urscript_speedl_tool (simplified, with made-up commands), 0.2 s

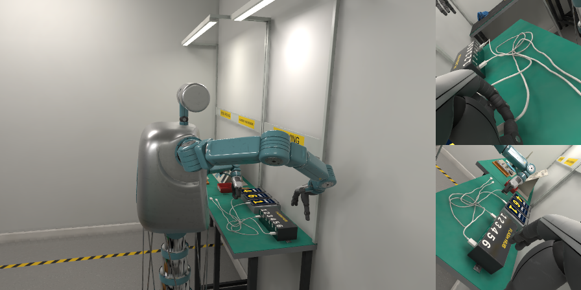R 350 495 1189, -3 99 12, -22 -12 97, 96, tips 15 -12 123, 21 106 124, 4 106 125. L 121 672 1752, -7 99 -13, -34 10 94, 0, tips 18 -39 107, 20 -53 109, 6 -44 63. Base. Camera 706, 0 19 98, 100 -2 0

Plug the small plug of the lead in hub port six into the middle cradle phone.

right: speedl(in_tool([0.000, 0.000, 0.000, 0.00, 0.00, 0.00]), a=5)
right: rq_move(0)
right: set_thumb([0.000, 0.000, 0.000])
right: set_index([0.000, 0.000, 0.000])
right: set_middle([0.000, 0.000, 0.000])
left: speedl(in_tool([-0.041, -0.007, 0.002, -0.01, 0.01, 0.02]), a=5)
left: rq_move(254)
left: set_thumb([0.000, 0.000, 0.000])
left: set_index([0.000, 0.000, 0.000])
left: set_middle([0.000, 0.000, 0.000])
set_base([0.000, 0.000, 0.00])
